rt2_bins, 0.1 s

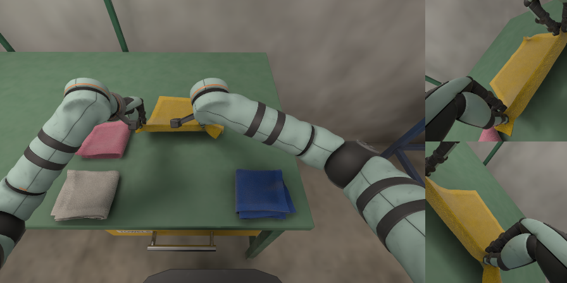R 550 30 899, 5 1 -100, 99 14 5, 0, tips 13 31 105, 18 43 106, 5 42 105. L 547 206 899, 6 -1 -100, -98 20 -6, 0, tips 12 -30 106, 19 -43 106, 3 -41 106. Base. Head 0 45. Camera 149 1 1343, 60 0 -80, 0 -100 0

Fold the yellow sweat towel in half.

0 122 128 124 128 128 128 255 128 128 128 128 128 128 128 128 128 121 129 124 128 128 128 255 128 128 128 128 128 128 128 128 128 128 128 128 128 128
